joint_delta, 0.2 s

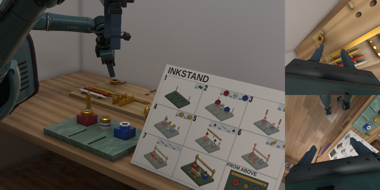R joints 147 33 -106 103 -41 97 -113, 332 -117 401, 0 0 -100, 0 100 0, 110. L joints 76 87 -83 79 -112 67 -12, 428 680 110, 24 39 -89, -11 -90 -42, 56. Torso joints 379. Base. Camera 213 -1132 613, 17 93 -32, 98 -17 3

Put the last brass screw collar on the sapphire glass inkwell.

R499500499503499498501500 L494486503409551442583500 T502
